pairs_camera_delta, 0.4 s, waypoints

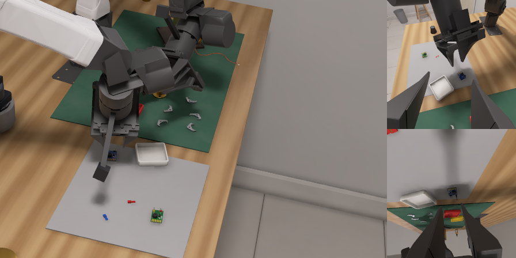R -150 27 1211, -13 31 94, -99 -5 -12, 33. L -88 -85 1240, -38 85 -36, -86 -19 47, 75. Camera 813, 12 -80 -59

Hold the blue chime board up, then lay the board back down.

R: position x=-9 y=+21 z=+34 rotation rx=+1.0 ry=+1.2 rz=+1.8 | L: position x=+0 y=+0 z=+1 rotation rx=+0.2 ry=-0.6 rz=+0.3 grip=-64
